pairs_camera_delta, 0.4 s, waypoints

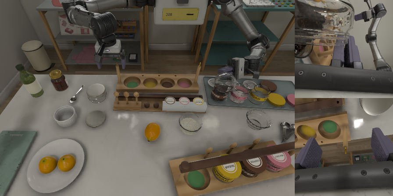R -156 -148 751, 0 68 74, -100 0 1, 94. L 351 -121 801, -93 26 -26, -15 -92 -37, 5. Base. Camera 646, -1 -68 -74

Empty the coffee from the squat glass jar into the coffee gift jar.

R: position x=+0 y=+0 z=+0 | L: position x=+1 y=-1 z=+4 rotation rx=-3.6 ry=-0.6 rz=+0.6 grip=-5 | base forward=+0 left=+0 turn_left=+0.0
